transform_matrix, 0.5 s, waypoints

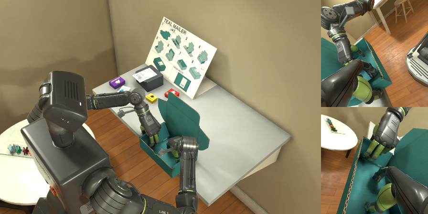R 462 -22 817, 0 0 -100, 35 94 0, 65, tips 15 6 124, 24 87 125, 7 85 125, -10 40 65, -21 40 59. L 419 110 839, -1 6 -100, -1 100 6, 37, tips 15 -22 123, 24 -73 125, 6 -75 125, -10 -41 63, -21 -40 57. Base. Camera -168 -710 2047, 45 55 -70, 77 -64 -1
right matrix: -0.936 0.352 0.004 0.462 0.352 0.936 0.003 -0.022 -0.002 0.004 -1.000 0.817; gripper: 0.065; thumb: 0.015 0.006 0.124; index: 0.024 0.087 0.125; middle: 0.007 0.085 0.125; ring: -0.010 0.040 0.065; little: -0.021 0.040 0.059
left matrix: -1.000 -0.008 -0.010 0.419 -0.009 0.998 0.064 0.110 0.010 0.064 -0.998 0.839; gripper: 0.037; thumb: 0.015 -0.022 0.123; index: 0.024 -0.073 0.125; middle: 0.006 -0.075 0.125; ring: -0.010 -0.041 0.063; little: -0.021 -0.040 0.057
base: 0.000 0.000 0.000

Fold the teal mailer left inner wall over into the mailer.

right matrix: -0.936 0.351 -0.002 0.460 0.351 0.936 0.016 -0.025 0.007 0.014 -1.000 0.805; thumb: 0.016 0.007 0.125; middle: 0.006 0.087 0.125; little: -0.021 0.039 0.058
left matrix: -1.000 -0.005 -0.008 0.420 -0.008 0.937 0.349 0.117 0.006 0.350 -0.937 0.826; gripper: 0.016; thumb: 0.015 -0.028 0.123; index: 0.023 -0.067 0.125; middle: 0.006 -0.069 0.125; little: -0.021 -0.040 0.056
